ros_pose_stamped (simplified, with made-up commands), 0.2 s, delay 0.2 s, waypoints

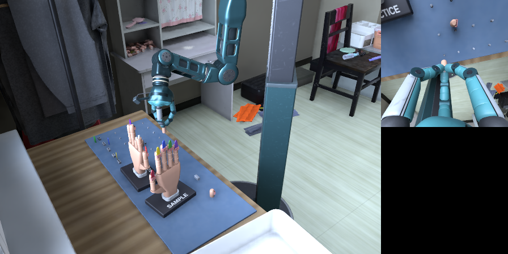R 311 204 105, 0 0 -100, 5 -100 0, 3, tips 0 -9 152, 8 5 152, -9 5 152. Base. Camera -41 1267 783, 19 -82 -53, -98 -20 -4
pose: {position: {x: 0.3108, y: 0.2040, z: 0.1054}, orientation: {x: 1.000, y: 0.024, z: 0.000, w: 0.002}}
gripper: {position: 0.0027}
thumb: {thumb_x: 0.0000, thumb_y: -0.0090, thumb_z: 0.1519}
index: {index_x: 0.0081, index_y: 0.0047, index_z: 0.1523}
middle: {middle_x: -0.0091, middle_y: 0.0053, middle_z: 0.1523}
base: {forward: 0.0000, left: 0.0000, turn_left: 0.000}

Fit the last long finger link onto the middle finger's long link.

pose: {position: {x: 0.2564, y: 0.2580, z: 0.1691}, orientation: {x: 0.997, y: 0.071, z: 0.000, w: 0.002}}
gripper: {position: 0.0000}
thumb: {thumb_x: 0.0000, thumb_y: -0.0012, thumb_z: 0.1479}
index: {index_x: -0.0026, index_y: -0.0012, index_z: 0.1457}
middle: {middle_x: 0.0015, middle_y: -0.0005, middle_z: 0.1461}
base: {forward: -0.0001, left: 0.0000, turn_left: 0.000}
